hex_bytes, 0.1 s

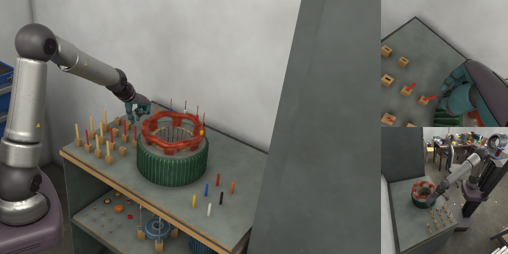R -146 812 1311, 0 100 0, 60 0 80, 4, tips 15 33 124, 16 61 126, 6 44 75, -10 40 66, -22 39 59. Base. Camera 951, 4 54 84, 100 -7 0

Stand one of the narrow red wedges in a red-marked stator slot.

7FB7F584C800800800F46800800800800800800800800800800800800800800800800800800
